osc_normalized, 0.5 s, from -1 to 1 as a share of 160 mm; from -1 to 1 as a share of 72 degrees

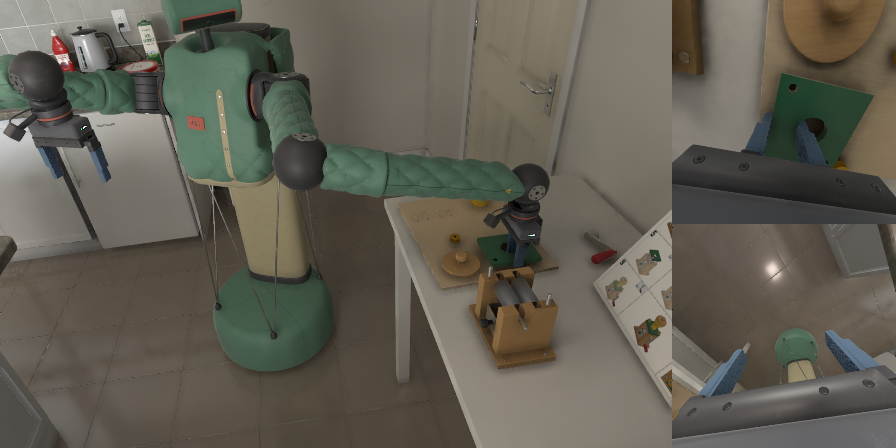R 684 1 361, 0 0 -100, 0 -100 0, 110. L 415 914 36, 0 0 -100, -93 -35 0, 34. Base. Camera 1396 777 824, -77 -25 -58, -25 97 -8

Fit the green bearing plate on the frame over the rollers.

[-0.002, -0.001, 0.001, 0.000, 0.000, 0.000, -1.00, 0.151, -0.018, 0.458, -0.001, -0.001, -0.209, 0.63, 0.000, 0.000, 0.000]
